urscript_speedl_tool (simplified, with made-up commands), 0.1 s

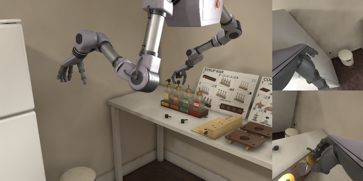R 285 509 1839, -8 99 -8, -91 -4 42, 43, tips 15 18 124, 23 77 125, 5 75 125, -11 40 66, -27 38 60. L -292 307 1212, 0 100 0, 82 0 -57, 96, tips 15 12 123, 26 -105 124, 5 -106 125, -16 -106 122, -40 -102 103. Base. Camera 703, -1 29 96, 100 4 0

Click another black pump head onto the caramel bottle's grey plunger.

right: speedl(in_tool([0.009, 0.003, -0.089, 0.00, 0.00, 0.00]), a=5)
right: rq_move(143)
right: set_thumb([0.000, 0.000, 0.000])
right: set_index([0.000, 0.000, 0.000])
right: set_middle([0.000, 0.000, 0.000])
right: set_ring([0.000, 0.000, 0.000])
right: set_little([0.000, 0.000, 0.000])
left: speedl(in_tool([0.000, 0.000, 0.000, 0.00, 0.00, 0.00]), a=5)
left: rq_move(0)
left: set_thumb([0.000, 0.000, 0.000])
left: set_index([0.000, 0.000, 0.000])
left: set_middle([0.000, 0.000, 0.000])
left: set_ring([0.000, 0.000, 0.000])
left: set_little([0.000, 0.000, 0.000])
set_base([0.000, 0.000, 0.00])
